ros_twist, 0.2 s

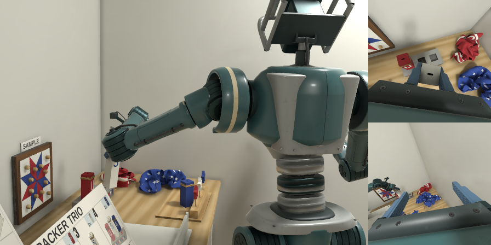R 574 -163 366, 61 79 -7, 78 -62 -10, 110. L 532 491 203, 47 42 -78, 60 -80 -7, 38. Base. Camera -960 571 582, 96 -23 -17, -23 -97 3

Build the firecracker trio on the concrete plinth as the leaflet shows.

right_twist: {linear: {x: 0.000, y: 0.000, z: 0.000}, angular: {x: 0.00, y: 0.00, z: 0.00}}
right_gripper: {position: 0.110}
left_twist: {linear: {x: 0.044, y: 0.080, z: -0.005}, angular: {x: 0.03, y: 0.00, z: 0.72}}
left_gripper: {position: 0.029}
cmd_vel: {linear: {x: 0.000, y: 0.000}, angular: {z: 0.00}}
